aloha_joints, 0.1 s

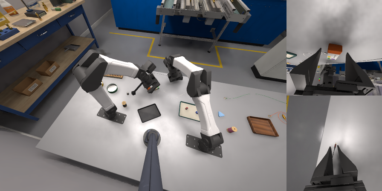R joints 35 60 45 76 118 -82, 531 -116 25, 25 -40 -88, -88 -47 -5, 19. L joints 32 -2 131 19 83 -13, 335 113 30, 37 -38 -84, 73 68 1, 75. Camera -94 21 631, 50 16 -85, 31 -95 0
[0.563, -0.026, 2.283, 0.333, 1.446, -0.222, 1.00, 0.610, 1.053, 0.786, 1.323, 2.060, -1.429, 0.26]

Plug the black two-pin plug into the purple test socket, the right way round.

[0.563, 0.021, 2.283, 0.282, 1.445, -0.222, 1.00, 0.614, 1.052, 0.837, 1.277, 2.075, -1.429, 0.26]
